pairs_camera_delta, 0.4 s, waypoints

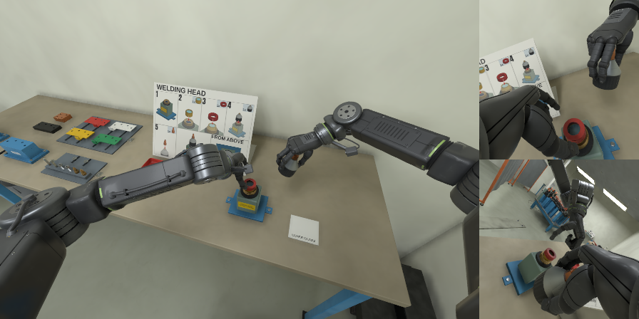R 152 17 602, -27 68 68, -94 -4 -33, 45, tips 12 9 105, 20 66 105, 5 67 106, -9 36 47, -18 35 42. L 18 50 581, 38 64 66, -9 74 -67, 39, tips 13 -4 104, 13 -75 105, 6 -36 61, -8 -34 54, -19 -34 47. Base. Head -6 45. Camera 603, 0 -70 -71

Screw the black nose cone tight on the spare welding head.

R: position x=-95 y=+12 z=-36 rotation rx=+3.1 ry=-7.5 rz=-19.3 grip=-15 thumb thumb_x=+2 thumb_y=+23 thumb_z=-4 index index_x=-1 index_y=-11 index_z=-2 middle middle_x=+0 middle_y=-11 middle_z=-2 ring ring_x=+0 ring_y=+0 ring_z=+0 little little_x=+0 little_y=+0 little_z=+0 | L: position x=-101 y=+13 z=-6 rotation rx=+7.3 ry=-1.3 rz=+0.1 grip=-1 thumb thumb_x=+0 thumb_y=+0 thumb_z=+0 index index_x=+0 index_y=-1 index_z=+0 middle middle_x=+0 middle_y=+0 middle_z=+1 ring ring_x=+0 ring_y=+0 ring_z=+1 little little_x=+1 little_y=+0 little_z=+2 | base forward=+0 left=+0 turn_left=+0.0
